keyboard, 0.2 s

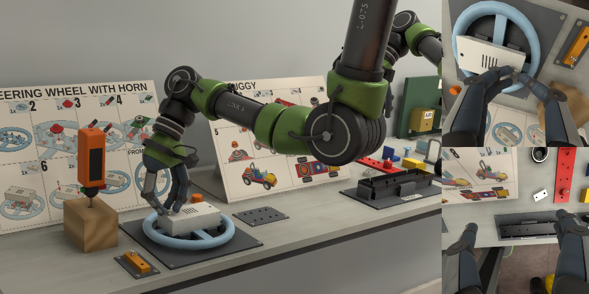R 406 331 1513, -9 99 12, 81 0 59, 126, tips 0 -75 146, 12 74 147, -12 74 147. L -78 454 1097, 9 99 7, -70 11 -71, 10, tips 0 14 145, 12 -14 147, -12 -11 146. Base. Camera 524, 2 28 96, 100 -7 0

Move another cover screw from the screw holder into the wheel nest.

L> middle 0 -1 0
